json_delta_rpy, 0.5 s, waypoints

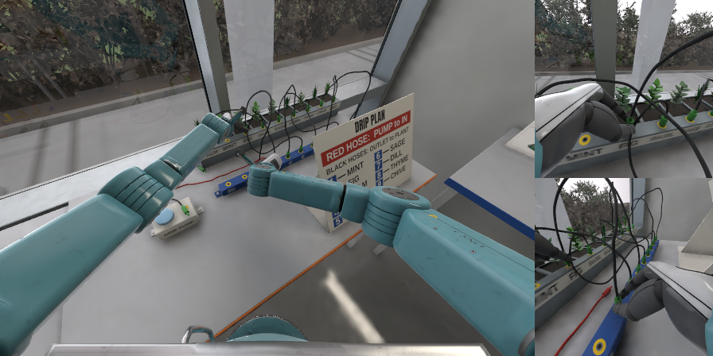R 623 23 59, 54 43 -72, 62 -79 -1, 2, tips 14 34 124, 16 58 126, 6 45 63. L 776 91 108, 44 -57 -70, -80 -60 -3, 1, tips 15 -35 124, 16 -58 125, 7 -45 63. Base. Head 0 50. Camera 146 0 554, 64 0 -76, 0 -100 0

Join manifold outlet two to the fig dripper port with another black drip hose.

{"right": {"position": {"x": 0.5, "y": -0.1, "z": -2.9}, "rotation": {"roll": -0.1, "pitch": 0.3, "yaw": 0.0}, "grip": 0.00, "thumb": {"thumb_x": 1.5, "thumb_y": 20.2, "thumb_z": -7.1}, "index": {"index_x": 3.2, "index_y": -20.4, "index_z": -7.8}, "middle": {"middle_x": -0.3, "middle_y": 0.0, "middle_z": -0.4}}, "left": {"position": {"x": -0.1, "y": 1.1, "z": -5.1}, "rotation": {"roll": 0.0, "pitch": 0.4, "yaw": 0.0}, "grip": 0.00, "thumb": {"thumb_x": 2.3, "thumb_y": -20.0, "thumb_z": -7.0}, "index": {"index_x": 4.2, "index_y": 20.3, "index_z": -7.8}, "middle": {"middle_x": 0.0, "middle_y": 0.3, "middle_z": 0.7}}, "base": {"forward": -0.2, "left": -0.2, "turn_left": 0.0}}
